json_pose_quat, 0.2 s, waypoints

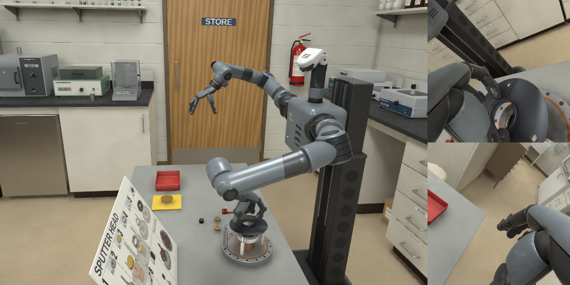R 521 -272 290, 0 -1 -100, 100 0 0, 96, tips 17 -13 122, 29 106 123, 6 107 125, -18 107 121. L 429 463 106, 0 -1 -100, 86 51 0, 26, tips 16 -17 108, 27 -75 109, 6 -45 64, -14 -43 57. Base. Camera 636 1342 681, -10 -94 -33, -99 10 2
{"right": {"position": [0.521, -0.272, 0.290], "rotation": [0.004, 0.707, 0.708, -0.002], "gripper": 0.096, "thumb": [0.017, -0.013, 0.122], "index": [0.029, 0.106, 0.123], "middle": [0.006, 0.107, 0.125], "ring": [-0.018, 0.107, 0.121]}, "left": {"position": [0.429, 0.463, 0.106], "rotation": [0.001, 0.496, 0.868, -0.003], "gripper": 0.026, "thumb": [0.016, -0.017, 0.108], "index": [0.027, -0.075, 0.109], "middle": [0.006, -0.045, 0.064], "ring": [-0.014, -0.043, 0.057]}, "base": [0.000, 0.000, 0.000]}

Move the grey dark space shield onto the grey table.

{"left": {"position": [0.429, 0.463, 0.108], "gripper": 0.011, "thumb": [0.018, -0.029, 0.105], "index": [0.026, -0.064, 0.105], "middle": [0.006, -0.045, 0.065], "ring": [-0.013, -0.043, 0.056]}}
